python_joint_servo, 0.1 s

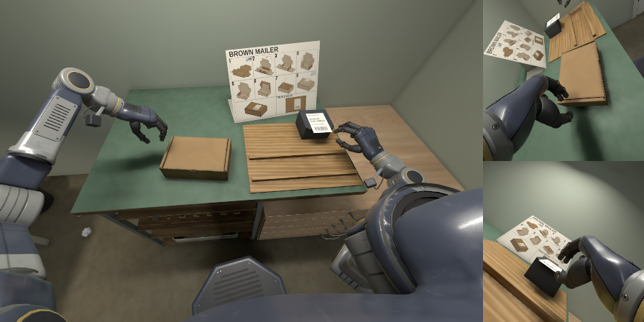R joints 87 21 -29 76 104 -73 -86, 457 -481 934, 82 22 -53, 52 13 85, 25, tips 15 27 124, 24 67 126, 6 67 125, -10 40 66, -22 39 59. L joints 31 76 -65 52 96 -86 -65, 593 171 956, -4 2 -100, -14 99 3, 32, tips 15 -24 125, 24 -70 125, 6 -70 126, -10 -40 66, -21 -39 59. Torso joints 568. Base. Head -14 54. Camera 104 -19 1419, 56 -14 -81, -25 -97 0
right.servo_j([1.524, 0.375, -0.513, 1.332, 1.814, -1.281, -1.499])
right.gripper.move(0.025)
right.move_thumb(0.015, 0.027, 0.124)
right.move_index(0.024, 0.067, 0.126)
right.move_middle(0.006, 0.067, 0.125)
right.move_ring(-0.010, 0.040, 0.066)
right.move_little(-0.022, 0.039, 0.059)
left.servo_j([0.545, 1.324, -1.137, 0.904, 1.682, -1.507, -1.126])
left.gripper.move(0.032)
left.move_thumb(0.015, -0.024, 0.125)
left.move_index(0.024, -0.070, 0.125)
left.move_middle(0.006, -0.070, 0.126)
left.move_ring(-0.010, -0.040, 0.066)
left.move_little(-0.021, -0.039, 0.059)
torso.move(0.568)
base.move(0.000, 0.000, 0.000)
head.move(-0.251, 0.950)

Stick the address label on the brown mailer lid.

right.servo_j([1.501, 0.380, -0.515, 1.308, 1.819, -1.262, -1.520])
right.move_little(-0.021, 0.039, 0.060)
left.servo_j([0.543, 1.324, -1.137, 0.901, 1.682, -1.507, -1.127])
left.gripper.move(0.031)
left.move_thumb(0.015, -0.023, 0.124)
head.move(-0.248, 0.949)
